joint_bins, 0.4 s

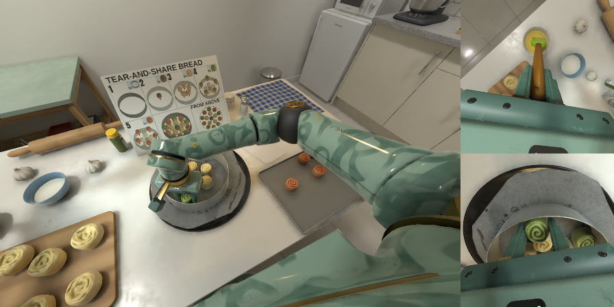R joints 80 13 -93 98 -143 103 -95, 417 3 52, 0 0 -100, 52 85 0, 36. L joints 119 75 -96 83 119 -111 -96, 513 556 300, 23 16 -96, 64 -77 2, 19. Torso joints 281. Base. Head -23 51. Camera 159 -30 550, 57 -25 -78, -40 -92 0

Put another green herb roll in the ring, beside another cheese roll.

120 127 124 120 124 118 129 82 128 128 128 128 128 128 128 22 128 128 128 128 128 128
